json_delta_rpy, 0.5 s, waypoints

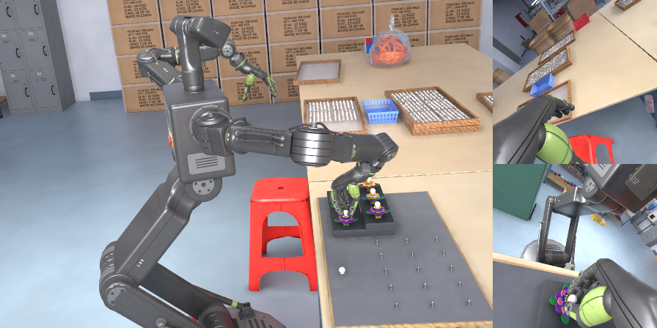R 380 -278 72, -1 -1 -100, -77 64 0, 9, tips 15 34 124, 21 57 126, 4 59 125, -13 53 122, -28 55 110. L 314 456 254, 0 0 -100, -100 0 0, 96, tips 15 12 123, 21 -106 124, 4 -106 125, -13 -107 122, -28 -104 102. Base. Camera -153 -1725 815, 17 92 -35, 97 -21 -9

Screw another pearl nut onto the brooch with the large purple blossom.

{"right": {"position": {"x": -1.5, "y": 0.9, "z": -0.4}, "rotation": {"roll": 0.1, "pitch": -0.3, "yaw": -57.0}, "grip": 0.00, "thumb": {"thumb_x": 1.8, "thumb_y": 6.8, "thumb_z": -2.3}, "index": {"index_x": -0.7, "index_y": -4.1, "index_z": -1.2}, "middle": {"middle_x": 0.2, "middle_y": -1.8, "middle_z": -0.8}, "ring": {"ring_x": 0.0, "ring_y": -0.1, "ring_z": 0.0}, "little": {"little_x": 0.1, "little_y": 0.0, "little_z": 0.0}}, "left": {"position": {"x": -0.4, "y": 0.0, "z": 0.1}, "rotation": {"roll": 0.1, "pitch": 0.0, "yaw": 0.0}}, "base": {"forward": -0.1, "left": -0.1, "turn_left": 0.0}}
